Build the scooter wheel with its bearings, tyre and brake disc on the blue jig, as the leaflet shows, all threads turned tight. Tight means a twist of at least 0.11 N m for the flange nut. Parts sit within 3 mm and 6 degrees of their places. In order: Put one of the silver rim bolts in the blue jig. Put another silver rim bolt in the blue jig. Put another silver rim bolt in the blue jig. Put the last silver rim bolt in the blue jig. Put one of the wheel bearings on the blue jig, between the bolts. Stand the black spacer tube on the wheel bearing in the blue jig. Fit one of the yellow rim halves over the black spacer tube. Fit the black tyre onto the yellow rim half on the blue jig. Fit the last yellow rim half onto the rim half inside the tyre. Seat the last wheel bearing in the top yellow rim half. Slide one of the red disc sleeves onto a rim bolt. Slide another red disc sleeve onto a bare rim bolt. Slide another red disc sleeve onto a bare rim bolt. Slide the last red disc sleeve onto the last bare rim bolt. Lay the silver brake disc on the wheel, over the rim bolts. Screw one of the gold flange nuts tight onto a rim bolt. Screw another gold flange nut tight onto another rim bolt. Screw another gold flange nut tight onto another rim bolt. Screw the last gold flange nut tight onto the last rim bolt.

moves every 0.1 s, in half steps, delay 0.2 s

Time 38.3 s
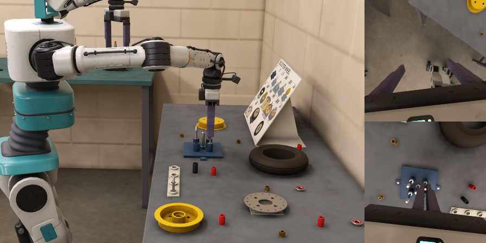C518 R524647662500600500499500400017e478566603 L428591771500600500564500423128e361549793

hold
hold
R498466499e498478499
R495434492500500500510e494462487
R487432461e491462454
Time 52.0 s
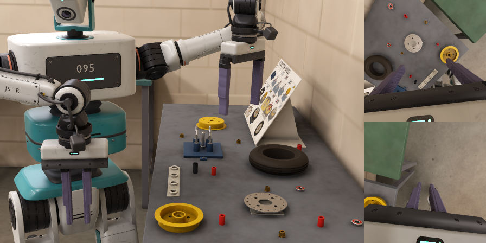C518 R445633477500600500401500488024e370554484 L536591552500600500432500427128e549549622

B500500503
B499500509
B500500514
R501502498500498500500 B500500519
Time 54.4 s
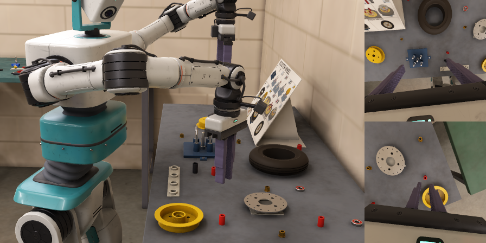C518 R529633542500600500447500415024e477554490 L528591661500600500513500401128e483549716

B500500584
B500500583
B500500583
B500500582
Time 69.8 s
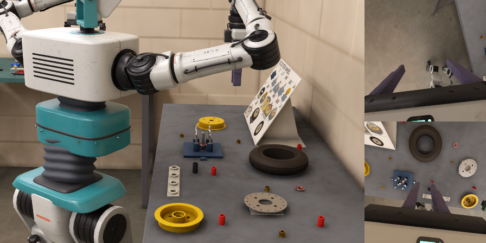C518 R541592630500600501500501400034e548553560 L404591725500600500596500473128e336549705

B500500495
B500500487
B500500477
R501500498 L503500499 B501500468
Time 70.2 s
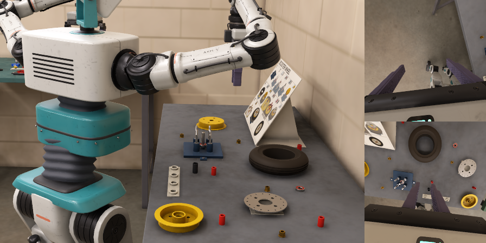C518 R541592628500600500499500400034e547553558 L405591725500600500596500472128e338549706

B501500460
B501500452
R499500497 B501500445
B501500439
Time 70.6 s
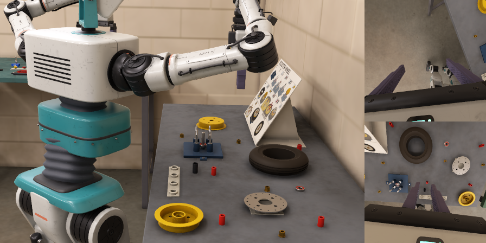C518 R544592615500600500488500401034e542553543 L419591726500600500592500462128e352549715

B501500433
L503500499 B501500428
R500500500500502500500 B501500425
B501500423
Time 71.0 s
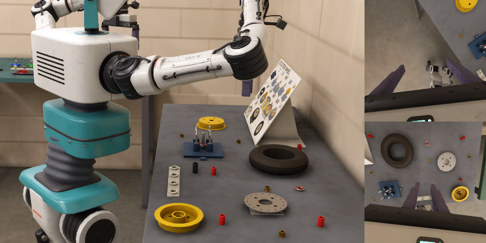C518 R545592590501600500469500405034e528553518 L445591723500600500583500444128e378549727

B501500422
B502500421
B502500422
B501500424
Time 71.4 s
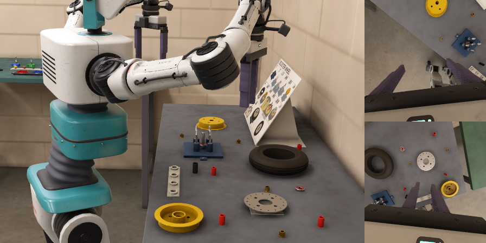C518 R540592560501600500446500416034e506553494 L475591713500600500567500426128e411549733

B501500427
R498500499 B501500432
B501500437
L499500502 B501500443
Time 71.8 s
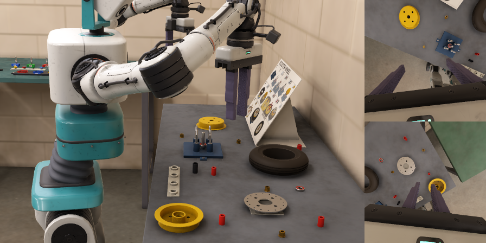C518 R528592533501600500428500431034e480553478 L500591697500600500548500412128e442549731

B501500449
B501500457
R502500501 B501500466
B501500475
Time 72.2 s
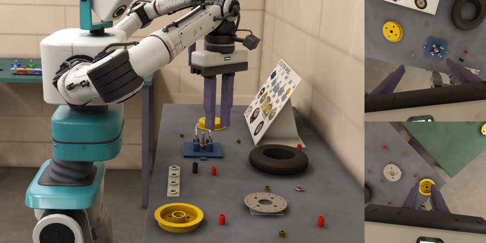C518 R516592515501600500417500444034e461553469 L516591682500600500533500405128e463549726

R501500503 L499500502 B500500483
R501500503 L498500503
R501498503500498500500
hold
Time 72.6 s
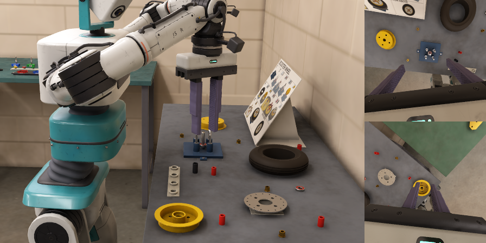C518 R510592509500600500414500450034e454553467 L522591675500600500526500403128e470549724

R500500500
hold
hold
hold
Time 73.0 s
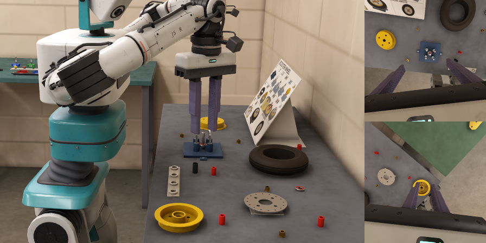C518 R510592509500600500414500449034e454553467 L522591676500600500526500403128e470549724

L494520475500500500460
L489542446500500500460
L486558428500500500460
L486566418500500500460
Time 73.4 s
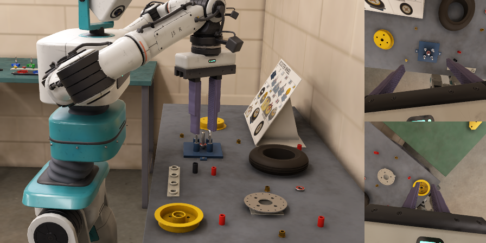C518 R510592509500600500414500449034e454553467 L520596670500600500526500403122e472549723

L483570414500500500460e540490471
L483570411500500500460
L483568411498500499479
L483570411
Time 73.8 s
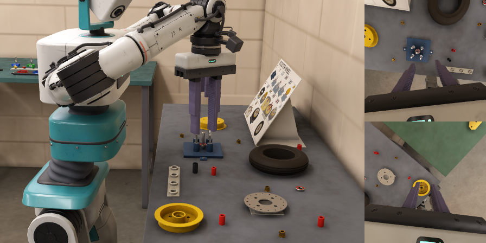C518 R510592509500600500414500449034e454553467 L517611651500600501526501403042e481547716

L483570414e558502442
L483570414e559502433
L485572415e557510427
L485578422e554520430
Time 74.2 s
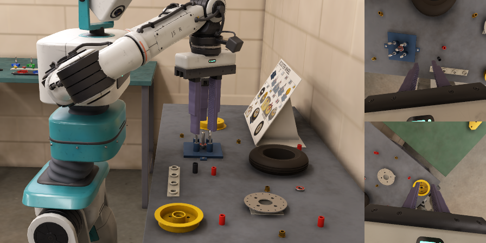C518 R510592509500600500414500449034e454553467 L513627632500600501526501403040e494548703

L490582444497500501500e542530444
L495582466
L499574483
L500560496
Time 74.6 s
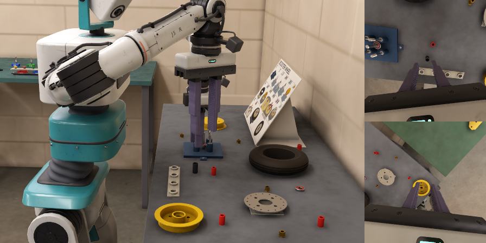C518 R510592509500600500414500449034e454553467 L510645619499600501526501403040e504554690

L500532500
L500510500
hold
hold
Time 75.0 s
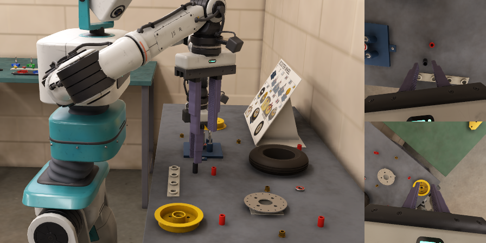C518 R510592509500600500414500449034e454553467 L510653618500600500526500403040e506558688

L500514500
L500528500
L500532500
L500528500
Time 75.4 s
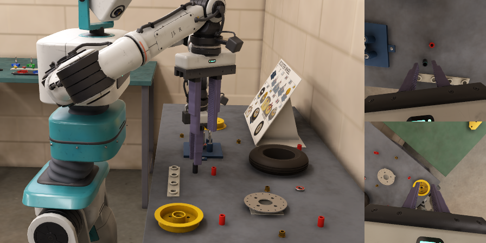C518 R510592509500600500414500449034e454553467 L510656618500600500526500403040e507560688

L500518500
hold
hold
L502498501500502500460
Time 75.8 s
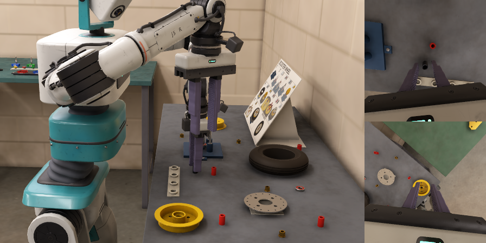C518 R510592509500600500414500449034e454553467 L510660618500600500526500403040e507563687

hold
L500500500
hold
hold
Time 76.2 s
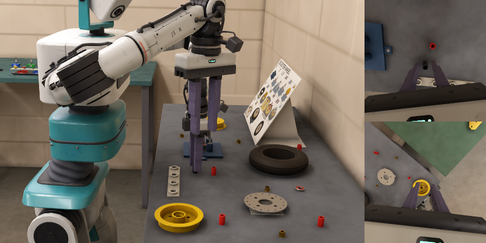C518 R510592509500600500414500449034e454553467 L510660618500600500525500403017e507562687

hold
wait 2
L500468500
L500432500e489458507
L500412500
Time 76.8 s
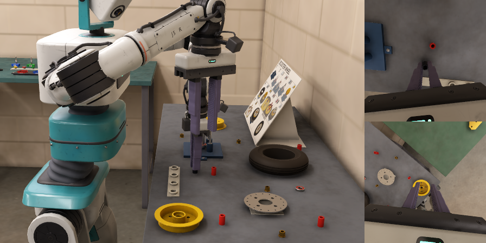C518 R510592509500600500414500449034e454553467 L510657618500600500525500403016e507561688

L500406504
L504408519502502501500
L507418542502506501500
L512444574500512500500
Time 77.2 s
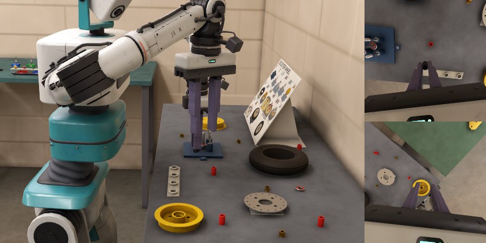C518 R510592509500600500414500449034e454553467 L511637620500600500525500403016e502551692

L517472601500516500500e438506591
L519490613502516501500e433516588
L517498615502516501500e428524580
L519502616503518499500
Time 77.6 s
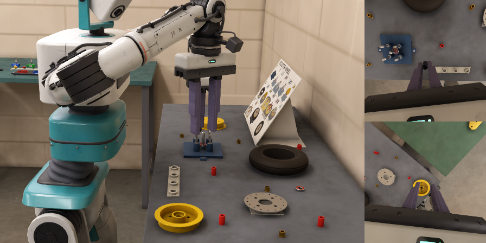C518 R510592509500600500414500449034e454553467 L514628640500600499514499401016e489551711

L520506612503516499500
L516522591503512499500
L512540564503510499500
L506552535
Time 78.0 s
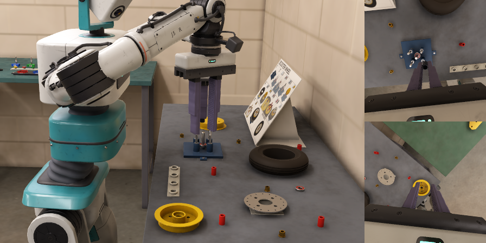C518 R510592509501600500414500449034e454553467 L518630663500600499502499400016e474559725

L503552511
L500532500
L500510500500500500500
L500500500
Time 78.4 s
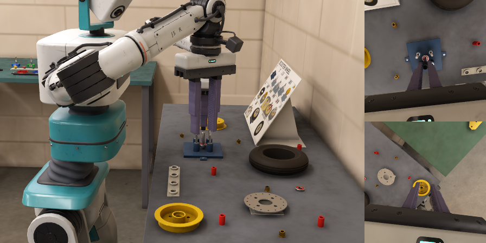C518 R510592509500600500414500449034e454553467 L518640668500600500500500400016e472563726

hold
L500500500
L500508500
L501516498
L501520498e504496498
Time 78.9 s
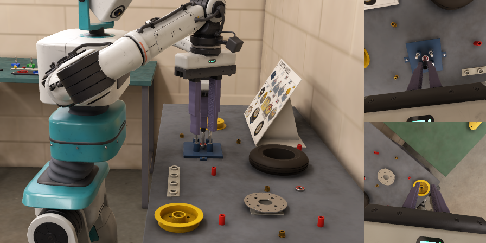C518 R510592509500600500414500449034e454553467 L518640668500600500500500400016e472563726

L500526500
L500534500
L500542500
L500538500
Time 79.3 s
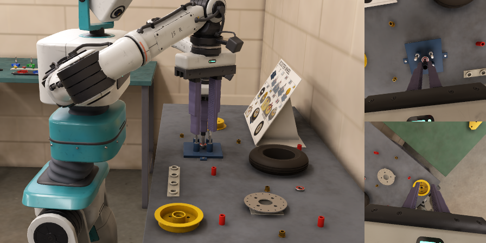C518 R510592509500600500414500449034e454553468 L518646667500600500500500400016e473564725

L500526500
L500512500
hold
hold
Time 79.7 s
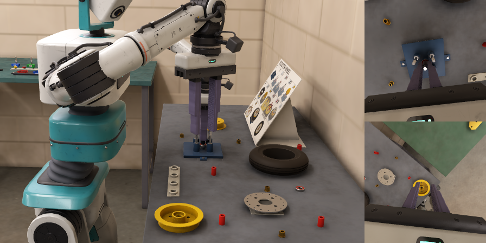C518 R510592509501600500414500449034e454553468 L518653668500600500500500400016e474565725

L500504500500500500510
hold
hold
hold
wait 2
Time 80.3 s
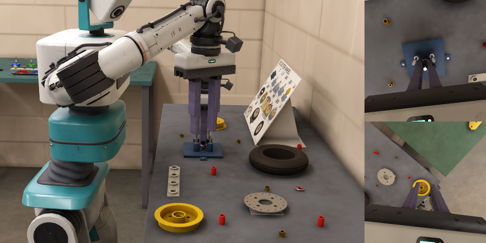C518 R510592509500600500414500449034e454553468 L518653668500600500500500400025e475566725

hold
hold
L500464500
L501426503
L502412515500494500500
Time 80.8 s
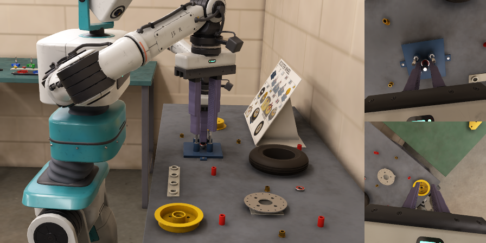C518 R510592509500600500414500449034e454553468 L519650668500600500500500400026e474565725

L505418536500486500540
L512450571499472502540
L517486605501458503540
L520504622502452501540e446520523
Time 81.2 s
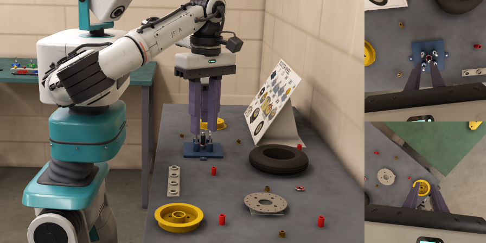C518 R510592509500600500414500449034e454553468 L520634676500600499512499401027e466564729

L519508623502452501540e454516516
L519508620502452501540e461516513
L519508623503452499539
L519510623503452499500
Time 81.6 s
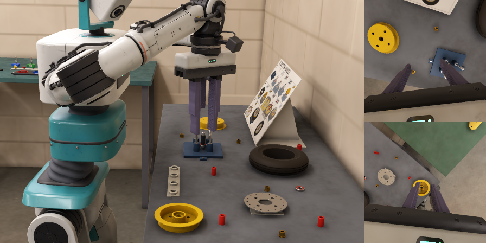C518 R510592509500600500414500449034e454553467 L524635703499600499547499412108e455568733

L520510622503452499500
L520512622503452499500
L520522614503454499500
L514548587503466499500
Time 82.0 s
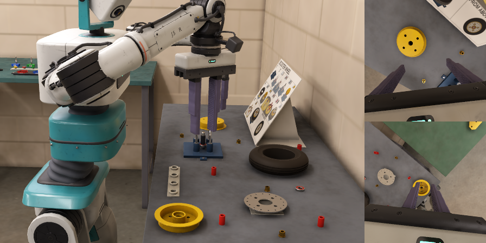C518 R510592509500600500414500449034e454553467 L528637730500600499576500435127e453570734

L510572556503478499500
L507576526
L502566508e510502495
L500538500
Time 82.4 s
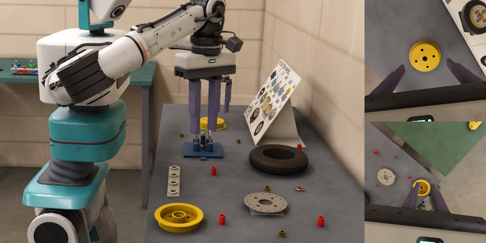C518 R510592509501600500414500449034e454553467 L530650743499600499586500450127e457571733

hold
L500502500
hold
L500502500
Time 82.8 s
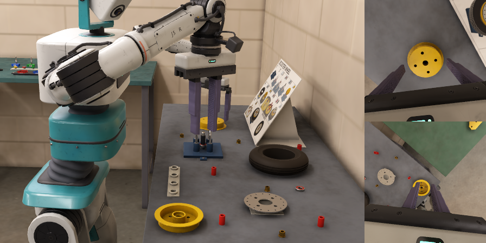C518 R510592509500600500414500449034e454552467 L530655743500600500586500449127e458571733

L502514501
L503526502
L503532502
L502532501
L500520500
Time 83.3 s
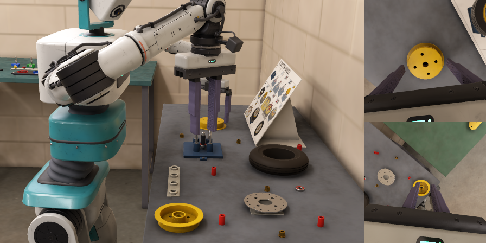C518 R510592509500600500414500449034e454552467 L531659744500600500586500449127e460571732

hold
hold
L500500500500500500460
L500500500500500500460
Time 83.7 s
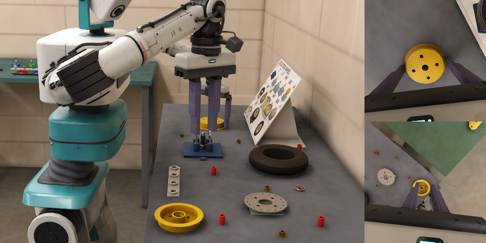C518 R510592509500600500414500449034e454552467 L531662744500600500586500449127e460572732

L500500500500500500460
hold
L500500500500500500460
L500500500500500500460
L500500500500500500490
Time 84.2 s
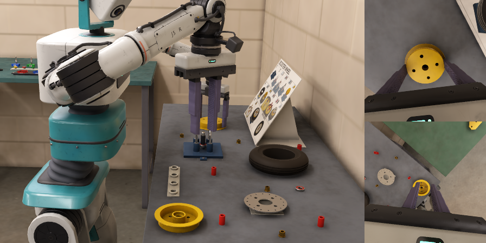C518 R510592509500600500414500449034e454552467 L531662744500600500586500449107e460572732

L500500500500500500490
L500500500500500500490
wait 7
L500466500
L500430500
L501408498
L499402494
L498404477500502500500
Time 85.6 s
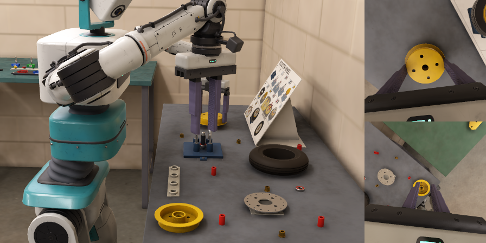C518 R510592509500600500414500449034e454552467 L531652744500600500586500449107e457570733

L494416454500506500500
L487444423500512500500
L482472397499516502500
L481490387499518502500
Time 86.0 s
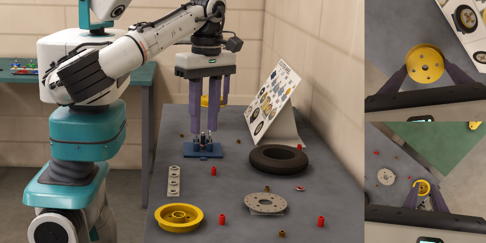C518 R510592509500600500414500449034e454552467 L530633736501600501585500447107e454569734

L482498382499518502500
Re500502500 L480502381497518501500e512488496
L480500381497518501500
L480498381497518501500
